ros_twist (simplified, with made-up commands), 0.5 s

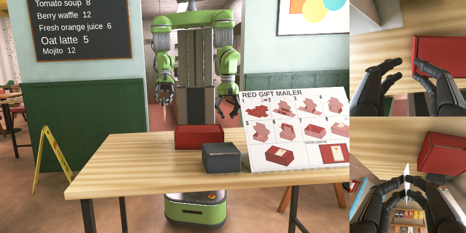R 524 -73 201, 64 11 -76, -25 97 -7, 0, tips 18 -9 145, 18 1 144, -18 3 144, -18 -7 145. L 546 225 147, -7 -1 -100, 11 -99 0, 24, tips 18 20 147, 18 -20 147, -18 -20 147, -18 20 147. Base. Camera 1566 222 368, -95 -23 -22, -22 97 -4

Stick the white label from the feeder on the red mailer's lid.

right_twist: {linear: {x: -0.013, y: 0.168, z: -0.004}, angular: {x: -0.89, y: -0.61, z: 0.80}}
right_gripper: {position: 0.000}
right_thumb: {thumb_x: 0.000, thumb_y: 0.000, thumb_z: 0.000}
right_index: {index_x: 0.000, index_y: 0.000, index_z: 0.000}
right_middle: {middle_x: 0.000, middle_y: 0.000, middle_z: 0.000}
right_ring: {ring_x: 0.000, ring_y: 0.000, ring_z: 0.000}
left_twist: {linear: {x: 0.000, y: 0.000, z: 0.000}, angular: {x: 0.00, y: 0.00, z: 0.00}}
left_gripper: {position: 0.024}
left_thumb: {thumb_x: 0.000, thumb_y: 0.000, thumb_z: 0.000}
left_index: {index_x: 0.000, index_y: 0.000, index_z: 0.000}
left_middle: {middle_x: 0.000, middle_y: 0.000, middle_z: 0.000}
left_ring: {ring_x: 0.000, ring_y: 0.000, ring_z: 0.000}
cmd_vel: {linear: {x: 0.000, y: 0.000}, angular: {z: 0.000}}
